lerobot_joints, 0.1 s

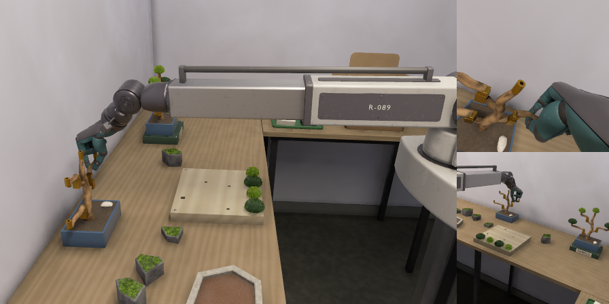R joints 14 87 286 -9 -49 15, 906 -218 138, 4 0 -100, 90 -43 3, 0, tips 16 42 120, 16 62 122, 7 33 70, -8 28 65, -17 31 56. Torso joints 704. Base. Camera 687 753 622, -13 -90 -42, -99 13 3
{"j1.pos": 14.0, "j2.pos": 87.0, "j3.pos": 286.0, "j4.pos": -8.5, "j5.pos": -49.0, "j6.pos": 15.3, "grip.pos": 0, "thumb_x.pos": 15.8, "thumb_y.pos": 41.6, "thumb_z.pos": 120.4, "index_x.pos": 15.7, "index_y.pos": 62.3, "index_z.pos": 122.1, "middle_x.pos": 7.1, "middle_y.pos": 32.6, "middle_z.pos": 69.7, "ring_x.pos": -8.0, "ring_y.pos": 28.4, "ring_z.pos": 64.6, "little_x.pos": -16.9, "little_y.pos": 31.4, "little_z.pos": 56.4, "t1.pos": 703.9, "forward.pos": 0.0, "left.pos": 0.0, "turn_left.pos": 0.0}

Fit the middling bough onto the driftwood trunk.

{"j1.pos": 14.3, "j2.pos": 86.9, "j3.pos": 288.9, "j4.pos": -7.2, "j5.pos": -49.4, "j6.pos": 14.9, "grip.pos": 0, "thumb_x.pos": 20.5, "thumb_y.pos": 69.3, "thumb_z.pos": 103.6, "index_x.pos": 21.8, "index_y.pos": 31.0, "index_z.pos": 109.0, "middle_x.pos": 7.1, "middle_y.pos": 32.5, "middle_z.pos": 69.3, "ring_x.pos": -8.2, "ring_y.pos": 28.4, "ring_z.pos": 63.4, "little_x.pos": -16.5, "little_y.pos": 31.4, "little_z.pos": 57.1, "t1.pos": 703.9, "forward.pos": 0.0, "left.pos": 0.1, "turn_left.pos": 0.0}
